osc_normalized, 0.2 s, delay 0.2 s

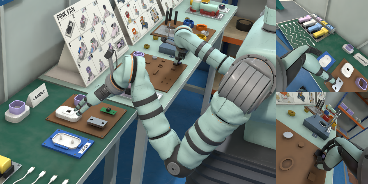R 420 -546 10, 17 -2 -99, -10 -100 0, 10, tips 14 23 91, 15 55 92, 5 37 56. L 486 177 175, 51 -56 -65, -36 -83 43, 81, tips 13 10 103, 18 -89 104, 3 -90 105. Base. Camera -34 1239 897, 29 -82 -50, -92 -38 10

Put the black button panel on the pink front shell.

[0.005, 0.021, 0.080, 0.000, 0.000, 0.000, 1.00, 0.000, 0.006, -0.006, 0.006, -0.007, -0.005, 0.000, 0.001, -0.006, 0.000, 0.000, 0.000, 0.000, 0.000, 0.000, -1.00, 0.000, 0.000, 0.000, 0.000, 0.000, 0.000, 0.000, 0.000, 0.000, 0.000, 0.000, 0.000]
